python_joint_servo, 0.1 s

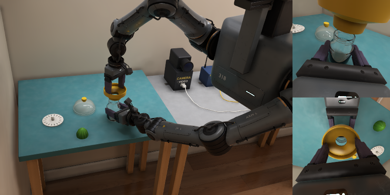R joints 128 -10 127 126 46 15 -127, 345 -441 163, 0 0 -100, 95 30 0, 78. L joints 52 -22 -111 52 12 2 -116, 347 -439 56, 11 -97 -20, -99 -12 0, 65. Torso joints 524. Base. Camera 981 550 911, -53 -64 -55, -80 59 9
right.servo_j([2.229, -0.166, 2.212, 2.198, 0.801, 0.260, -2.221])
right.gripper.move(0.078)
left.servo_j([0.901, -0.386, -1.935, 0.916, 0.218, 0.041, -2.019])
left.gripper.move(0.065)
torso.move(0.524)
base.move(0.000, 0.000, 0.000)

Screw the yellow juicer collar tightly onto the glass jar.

right.servo_j([2.211, -0.166, 2.222, 2.193, 0.801, 0.242, -2.238])
right.gripper.move(0.094)
left.gripper.move(0.055)
